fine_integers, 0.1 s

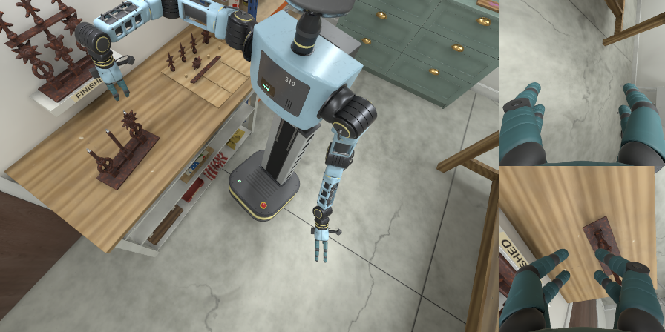R 480 -458 1119, 6 -10 -99, 13 99 -9, 37, tips 19 -27 131, 19 26 131, -19 26 131, -19 -26 131. L 196 516 618, 41 59 -70, 69 30 66, 112, tips 19 66 131, 19 -66 131, -19 -66 131, -19 66 131. Base. Camera 596 302 1827, -34 -26 -90, -72 69 7
47955,-45786,111852,1937,30678,-1412,3653,1864,-2652,13118,1857,2621,13108,-1857,2637,13089,-1857,-2630,13116,19595,51640,61789,13676,24707,11825,11170,1855,6608,13105,1857,-6613,13101,-1857,-6614,13101,-1857,6609,13103,0,0,0

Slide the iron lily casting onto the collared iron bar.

43763,-51332,112656,6395,29624,-1911,3682,1864,-2717,13107,1857,2691,13094,-1857,2613,13088,-1857,-2718,13106,19578,51630,61800,13670,24710,11813,11170,1855,6612,13103,1857,-6615,13100,-1857,-6615,13100,-1857,6616,13100,3,-2,3
